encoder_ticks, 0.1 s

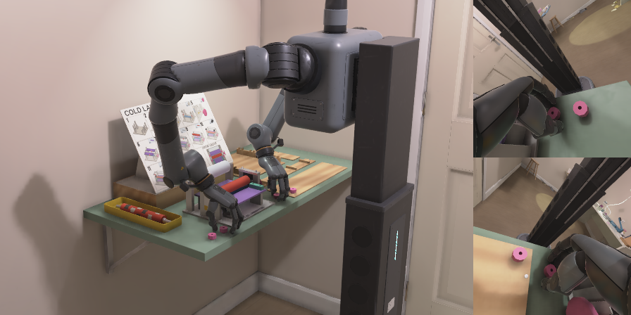R joints 70 51 -126 85 -44 50 38, 339 -185 13, 0 0 -100, -90 43 0, 37, tips 17 20 124, 26 74 125, 6 74 124, -13 40 67. L joints 75 44 -132 88 -37 44 39, 321 147 13, 0 0 -100, 91 42 0, 37, tips 17 -20 124, 26 -73 125, 6 -74 124, -13 -41 67. Torso joints 760. Base. Camera -740 1518 799, 56 -77 -31, -80 -59 0
2846,2625,620,3012,1553,2622,2481,37,17,20,124,26,74,125,6,74,124,-13,40,67,2903,2553,546,3050,1626,2553,2490,37,17,-20,124,26,-73,125,6,-74,124,-13,-41,67,760,0,0,2048

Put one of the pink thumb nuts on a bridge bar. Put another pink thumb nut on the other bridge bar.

2845,2626,620,3012,1553,2622,2480,30,17,25,124,26,70,125,6,70,124,-13,40,67,2903,2552,546,3050,1626,2552,2490,31,17,-24,123,25,-69,125,6,-71,124,-13,-41,67,760,0,0,2048
